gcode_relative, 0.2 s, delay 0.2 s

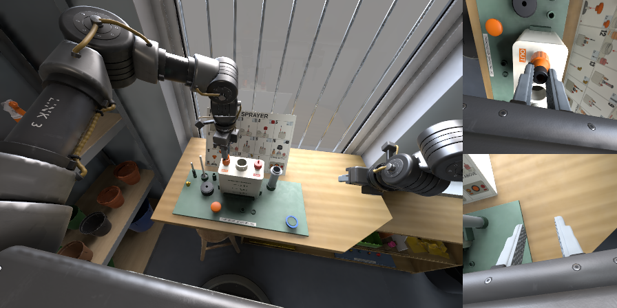R 499 -320 232, 52 0 -86, 0 -100 0, 42. L 544 110 235, 0 0 -100, 99 -13 0, 19. Base. Camera 129 14 686, 67 12 -73, 18 -98 0

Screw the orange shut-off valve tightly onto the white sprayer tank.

T2 G91 G1 X0.0 Y0.0 Z0.0 A0.0 B0.1 C-23.5 S0.0
